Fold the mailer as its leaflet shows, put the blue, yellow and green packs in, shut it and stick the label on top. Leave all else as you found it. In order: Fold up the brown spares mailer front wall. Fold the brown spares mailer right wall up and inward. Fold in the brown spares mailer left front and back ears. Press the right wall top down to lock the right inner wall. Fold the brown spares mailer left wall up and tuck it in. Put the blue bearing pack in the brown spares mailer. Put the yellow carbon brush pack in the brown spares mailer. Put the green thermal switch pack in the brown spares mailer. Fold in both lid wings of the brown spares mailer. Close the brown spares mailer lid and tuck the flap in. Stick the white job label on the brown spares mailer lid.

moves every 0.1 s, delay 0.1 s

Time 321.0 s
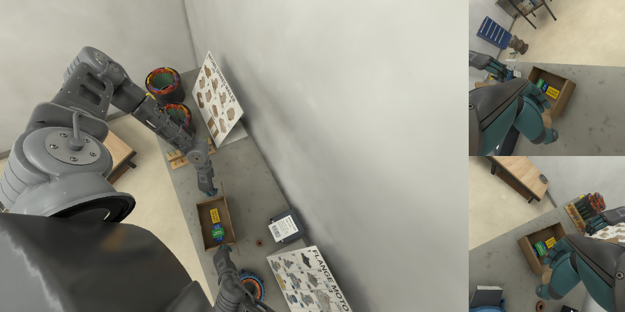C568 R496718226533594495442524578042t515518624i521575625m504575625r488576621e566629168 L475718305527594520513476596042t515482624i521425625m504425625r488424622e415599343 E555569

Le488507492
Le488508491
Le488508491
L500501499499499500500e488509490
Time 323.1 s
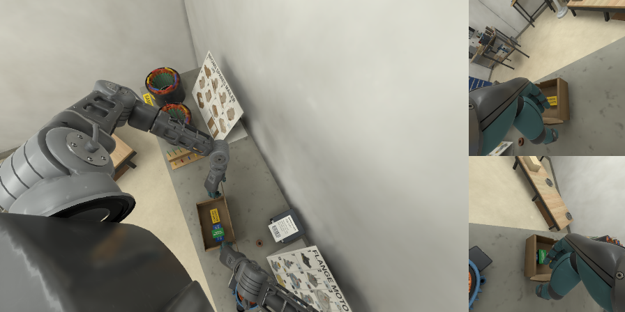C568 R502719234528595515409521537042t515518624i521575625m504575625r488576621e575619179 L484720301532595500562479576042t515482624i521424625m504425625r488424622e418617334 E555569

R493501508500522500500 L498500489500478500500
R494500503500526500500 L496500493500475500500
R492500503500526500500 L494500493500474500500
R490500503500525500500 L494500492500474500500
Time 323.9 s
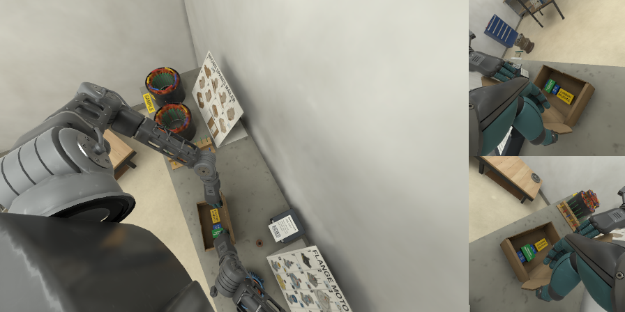C569 R495720239531595496448520583044t513516625i521575625m504575625r488575621e558636167 L482720292525595519504480598044t513484624i521424625m504425625r488425622e408615331 E555569

R491497512509523503500 L498497484491477498500t503496500r498498500
R491496515513520503500t503505499 L499496482487480497500t503495500
R491496517516516503500t503505499r499502500e480509490 L501496479484484496500
R493496519517508503500t504506499 L503496480484493495500t504494500r499498500
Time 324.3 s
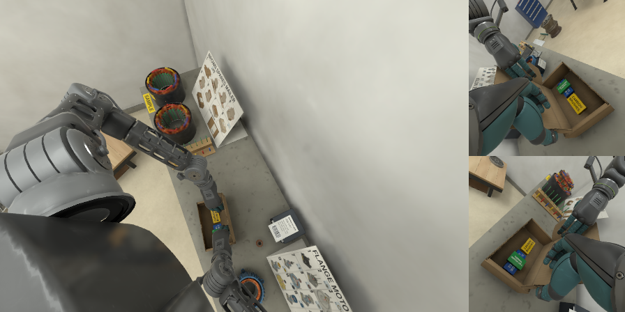C568 R491719244525597498478508597044t514516624i521575625m504575625r488575622e547642161 L480719286521597514472492596044t513484624i521424625m504425625r487425622e403613329 E555569

R495496517514500502500t504506500r499502500 L504497484487500495500r499498500
R499499504503499500500r499502500 L502499497497501498500t503494500
R503502490491501499500 L497502510508499503500r500499500
R505504483485495497500r500499500 L496504518515505505500
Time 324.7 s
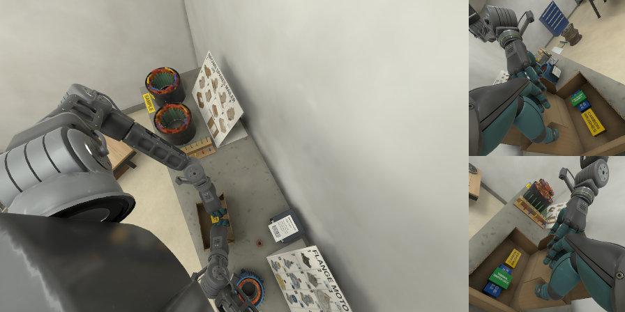C569 R489717250523597512484492598041t517519624i521575625m504575625r487577622e544643160 L482718280526597500467508594042t517482625i521424625m504425625r486423622e403614329 E555569

R506504481485487496500t500503500r501499500 L498503519515512504500t500497499r501501500
R503503480488483497500t499502500 L497496517512516503500t499499499
R496503478491483498500t498501500e516492506 L492486515509517502500t498500499
R484502473494485498500t498498500e508495501 L487474513506515501500t498501500
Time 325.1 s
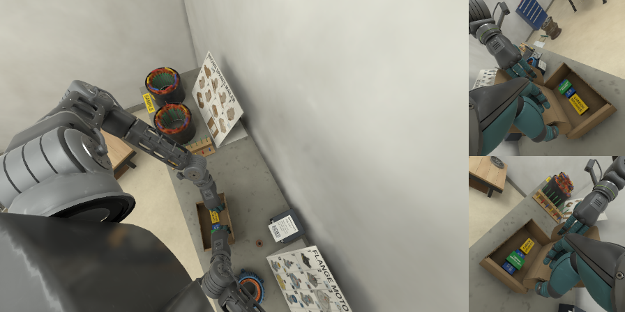C568 R491719242527596497471511595038t517522624i521575625m504575625r487576622e549641162 L480718288522596516479489597038t517478624i521424625m504425625r487424622e404612331 E555569

R478502470498490499500t499493500i500504500m500504500r500504500e500499492 L486466511503509501500t498497500i500505500m500505500r500505500
R478504475503503503500t499493500 L491469502498494501500
R484507483508516506500r500503500 L499478493494480501500i500505500m500505500r500505500
R487509488510523508500t500497500 L503483487493472501500i500502500m500501500r500503500
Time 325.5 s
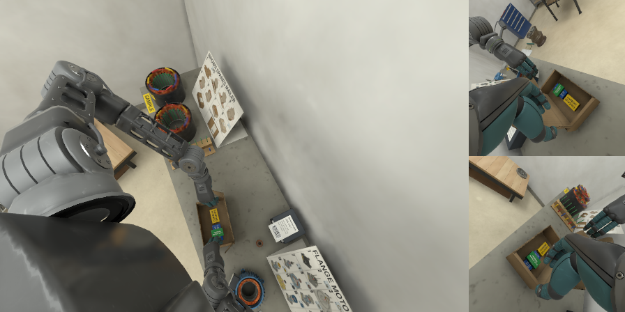C568 R484720232527596497460514591046t515517624i521578625m504578625r488579622e549641159 L476706292522596518489484598033t515477624i521428625m504429625r487428622e402601336 E555569

R486509489511524508500 L504484487493470502500t501490498i500506499m500503499r500502500
R487509491511524508500e472505476 L504483488493469502500t500498500i500502500m500502500
R486510490511524508500e473504481 L504484489492469501500t501491498i500506499m500504499
R487510490511524508500 L504484488492470501500t500504501i500498500m500500501
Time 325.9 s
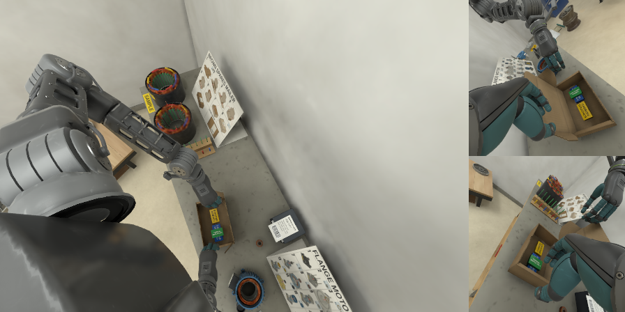C568 R478723228516599505491497600050t515514624i521579625m504579625r488580622e538643147 L477699286513598516451492587023t515470623i521433625m504432625r487431622e397597335 E555569

R486510491511523508500 L505485488493470501500m500499500
R489516497510521507500 L508486486493469500500
R492522504509518506500 L512488486493469498500
R498523511506511503500 L516490485493469496500
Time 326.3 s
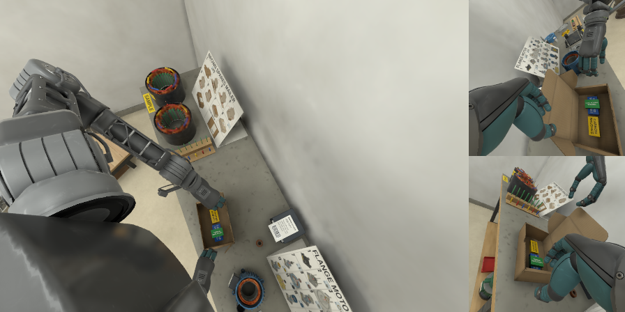C569 R472728225508598515524483596050t515514624i521579625m504579625r488580622e526645142 L479693281507599509419500559027t515474624i521432625m504432625r487431622e391598329 E555569

R501520512502505501500 L520492483494470495500e472534441
R503512508 L523494481495470494500e475538426
L525496481495470494500e480538413
L524496480495472494500
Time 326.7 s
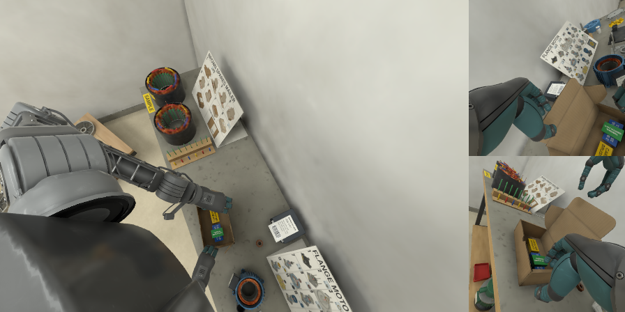C568 R472736230507598520535479591050t515514624i521579625m504579625r488580622e520647147 L487689273511599504403510520027t515474624i521431625m504432625r487431622e380610307 E555569

R500500500 L521497483496475494500
L513497490498485496500
L505499496
hold
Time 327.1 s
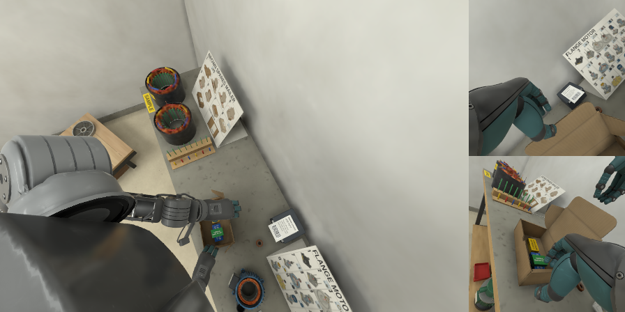C569 R472736229507598519534479592050t515514624i521579625m504579625r488580622e520647147 L495688266517599502402517486028t515474624i521431625m504432625r487431622e377620274 E555569

L501500500500500500500
hold
hold
R497506500 L498509499501501499500
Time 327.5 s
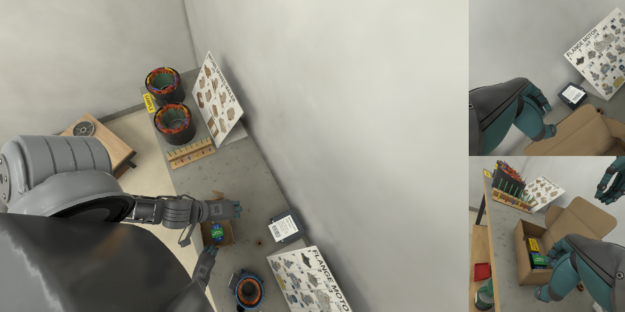C569 R472736229507598519534479592050t515514624i521579625m504579625r488580622e520647147 L495688267517599502403517485028t515474624i521431625m504432625r487431622e377620273 E555569

R495513500500501500500 L497519498502502498500
R495515500 L496524498502502498500
R498512500 L497521499502502498500
L499513499
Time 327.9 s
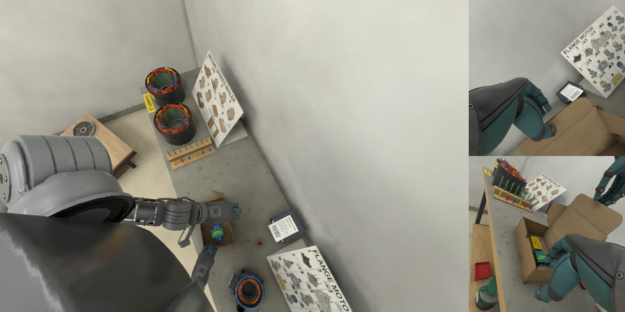C568 R470740229508598519535479591050t515514624i521579625m504579625r488580622e517648149 L494694266519598504403519488028t515474624i521431625m504432625r487431622e377621271 E555569

R500503499
Rm500501501 L500501500
Lt500496500i500503500m500505500r500505500
hold
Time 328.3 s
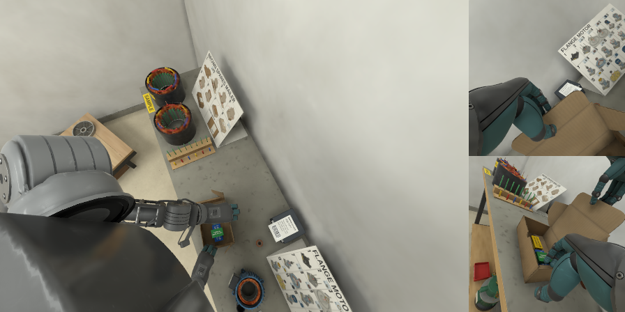C568 R470742230508598520535478591050t515514624i521579625m504579624r488580622e516648150 L494698266520598505403521489028t515474624i521431625m504432625r487431622e378621270 E555569

Li500503500m500505500r500505500
Rm500501502 Lt500497500i500503500m500505500r500505500
Lt500497500i500503500m500505500r500505500
Li500503500m500505500r500505500
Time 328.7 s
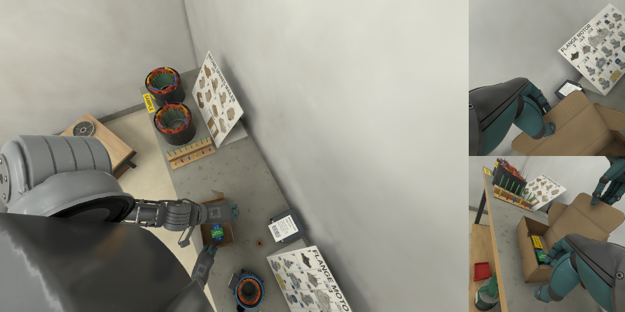C568 R470741230508598520535478591050t515514624i521579625m504579625r488580622e516648150 L494698266520598505403521489019t515470624i521435625m504438625r487437622e378621270 E555569

Lt500497500i500503500m500505500r500505500
Lt499497500i500503500m500505500r500505500
Lt499497500i500504500m500505500r500505500
Lt500497500i500504500m500505500r500505500
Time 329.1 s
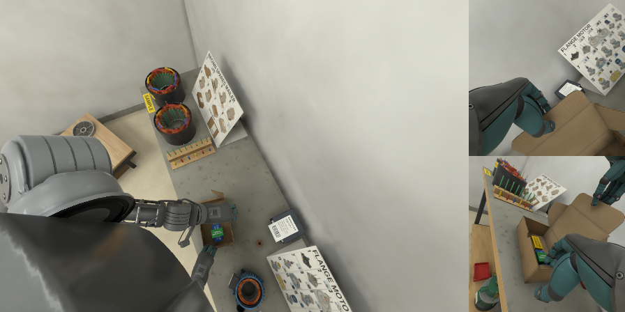C568 R470741230508598520535478591050t515514624i521579625m504579625r488580622e516648150 L494698266520598505403521489010t515466624i521439625m504444625r487444622e378621270 E555569

Lt500496500i500504500r500504500
Li500504501
Li500504500
Lt500501500i500505500
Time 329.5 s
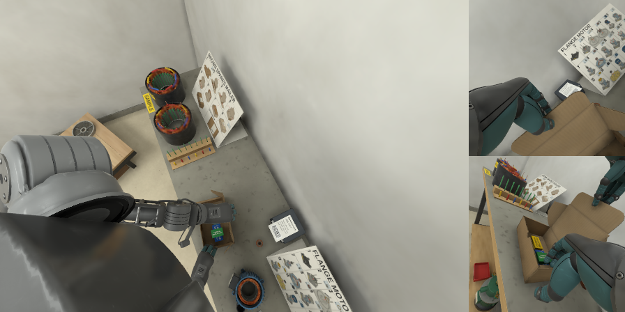C568 R470741230508598520535478591050t515514624i521579625m504579625r488580622e516648150 L494698266520598505403521489002t515463624i521443626m504448626r487449622e378621270 E555569

Lt500495499i500503499m501503499r500504500
Lt502486495i500507497m501505498
Rm501501501 Lt503476490i499511494m501507496
Lt503475489i499512494m500508496r501505498
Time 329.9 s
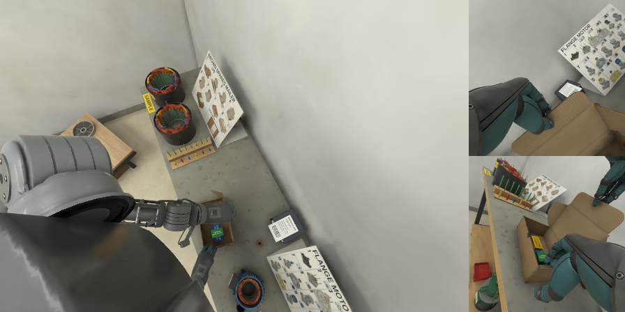C568 R470741230508598520535478591050t515514624i521579625m504579625r488580622e516648150 L494698266520598505403521489000t515462624i521447625m504449626r487451622e378621270 E555569

L501500501500500498500r502506497
L504500502502499493500
L507502503503499487500
L508503502504500483500
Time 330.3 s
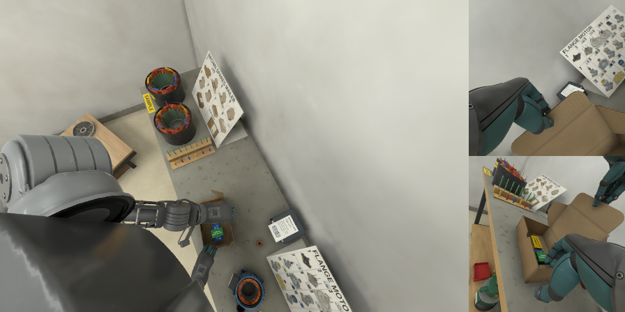C568 R470741230508598520535478591050t515514624i521579625m504580625r488580622e516648150 L495698266526596507404527489000t515461624i520448624m503450625r488451622e377621268 E555569

L507504502505500482500
Rm500500501 L503505500505499482500
L499506499504499482500
L495507498504500483500t502479491i500514494m502509495r501508496
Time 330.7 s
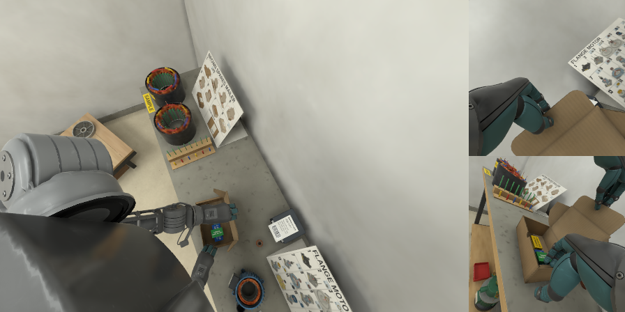C568 R470741230508598520535478591050t515514624i521579625m504580625r488580622e516648150 L499698267549586512414550492000t515460623i520446625m503448626r487449623e380619249 E555569

L493510497504500483500e517504475
Rm500500501 L490516496504499484500e515509489
L489524496503499487500m500510494r502510495e514515500
L493530496502499490500t502479491m500510495r502507497e515520507
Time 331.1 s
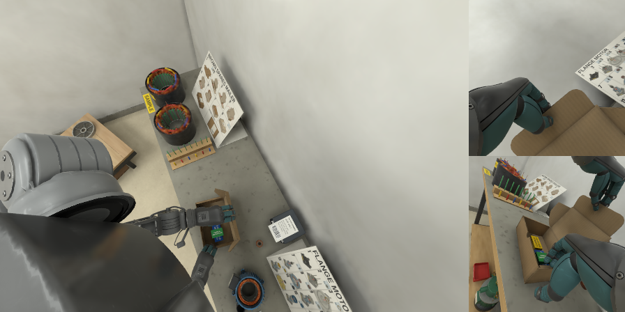C568 R470741230508598520535478591050t515514624i521579625m504579625r488580622e516648150 L497700267569571516429570496000t515458622i522445625m505447626r486448623e386620238 E555569

L499531497502499493500e517523513
L503528499501500494500t503477490i498513495m501508496r501504498e516522516
L503523499501500496500e512518517
L499510498500500500500i498512495r500502499e499507515
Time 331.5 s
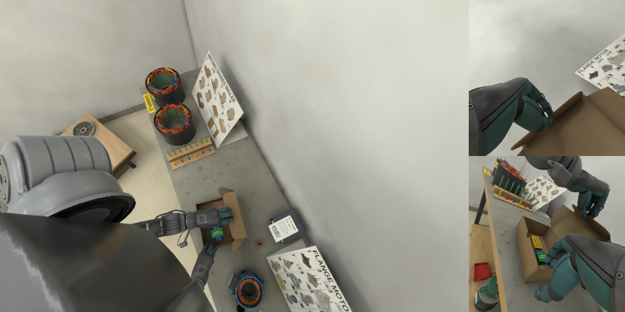C568 R470742230508598520535478591050t515514624i521579625m504579625r488580622e516648150 L496710267577561519438578498000t515461624i522446625m503447626r487451622e392628242 E555569

L493497497499500504500e485493512
L488489496498500505500e479486510
L487487496e478484509
L486487496499500503500t503475488e480485510
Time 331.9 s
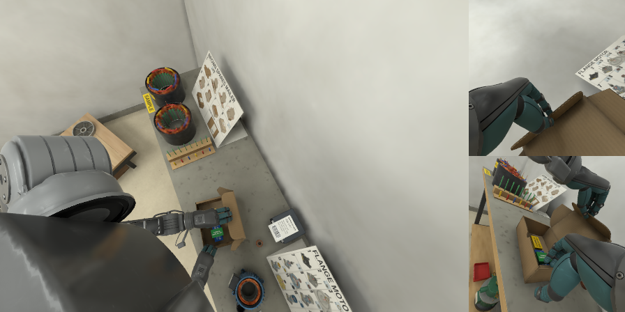C568 R470741230508598520535478591050t515514624i521579625m504580625r488580622e516648150 L494707266576563519437577497000t515460624i521447625m503448625r487451622e389627247 E555569

L486489496e483487510
L491493497e490491507
hold
L500500499
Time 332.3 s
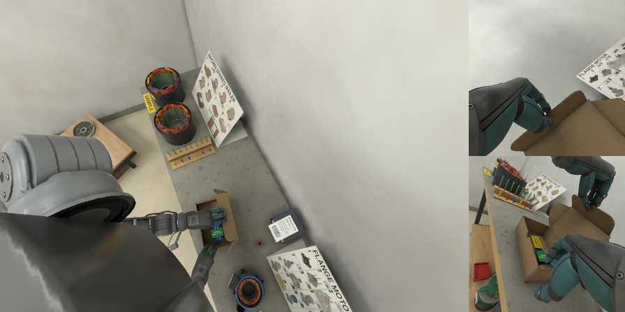C568 R470741230508598520535478591050t515514624i521579625m504580625r488580622e516648150 L489703265574564518435576497000t515459623i521446625m503448626r486450622e382622251 E555569

hold
Lt501482492i499510496m501506497r501503499
Lt500494498i500503499m501502499r500501500
Lt500501500i500499500m500499500r500499500
Lt500503500i500497500m500497500r500496500
